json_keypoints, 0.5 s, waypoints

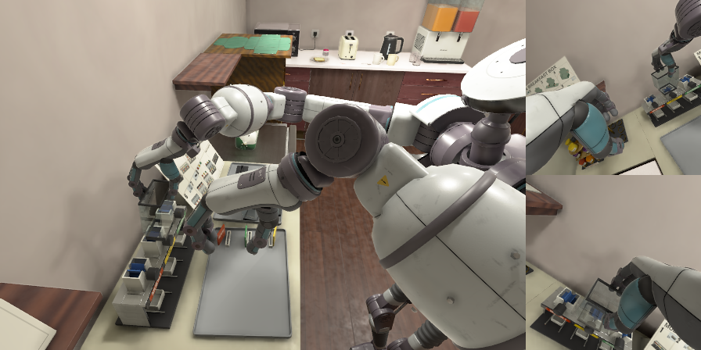R 896 -134 355, 13 4 -99, 97 -20 12, 50, tips 21 22 153, 34 92 154, 9 92 154. L 716 187 491, 16 -3 -99, -97 20 -16, 50, tips 21 -23 153, 34 -93 154, 9 -93 154. Base. Camera 727 517 867, -15 -79 -59, -98 18 1
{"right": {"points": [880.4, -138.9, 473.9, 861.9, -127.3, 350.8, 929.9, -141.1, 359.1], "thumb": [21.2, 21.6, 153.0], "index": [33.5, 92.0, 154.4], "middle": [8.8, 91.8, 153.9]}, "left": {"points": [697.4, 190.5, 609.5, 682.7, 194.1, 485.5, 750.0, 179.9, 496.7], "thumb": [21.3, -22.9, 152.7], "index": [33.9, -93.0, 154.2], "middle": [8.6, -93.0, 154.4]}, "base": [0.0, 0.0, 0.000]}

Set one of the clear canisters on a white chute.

{"right": {"points": [928.8, -55.1, 461.5, 921.7, -43.7, 339.0, 975.1, -56.6, 347.4], "thumb": [23.1, 44.1, 148.6], "index": [32.6, 80.2, 152.2], "middle": [8.3, 80.4, 150.8]}, "left": {"points": [696.5, 189.7, 609.5, 682.3, 193.4, 485.4, 749.5, 179.1, 496.8], "thumb": [21.4, -23.0, 152.7]}, "base": [0.0, 0.3, 0.000]}
